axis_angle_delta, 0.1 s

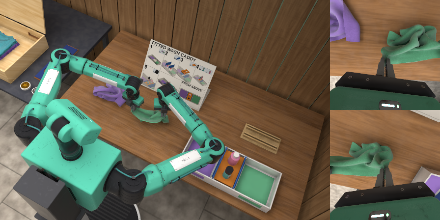R 584 -139 121, -1 0 -100, 45 -89 0, 4. L 538 26 119, -1 1 -100, -12 -99 0, 4. Base. Camera -264 -488 1562, 51 21 -84, 46 -89 6

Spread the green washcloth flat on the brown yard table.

right position: 2.1 -0.4 4.6; rotation: -0.06 -0.02 -1.00 6.9; gripper: 0.0
left position: 3.1 0.2 4.7; rotation: 0.25 -0.06 0.97 1.6; gripper: 0.0
base: 0.0 0.0 0.0
